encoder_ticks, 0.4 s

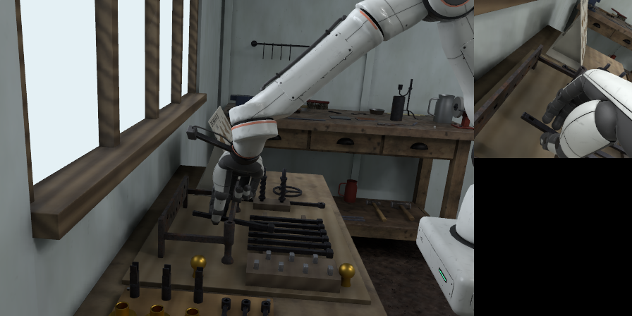R joints -10 27 107 -68 59 118, 658 -38 92, 20 2 -98, 11 -99 0, 14, tips 21 49 177, 33 84 178, 9 84 178, -14 57 94, -30 56 84. Torso joints 511. Base. Camera 476 891 481, 15 -96 -26, -98 -16 5
1938,2352,3267,1274,2724,3386,14,21,49,177,33,84,178,9,84,178,-14,57,94,-30,56,84,511,0,0,2048

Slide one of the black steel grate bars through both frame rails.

1939,2352,3269,1272,2721,3390,8,21,53,177,33,81,178,9,80,178,-14,57,94,-30,56,84,511,0,0,2048
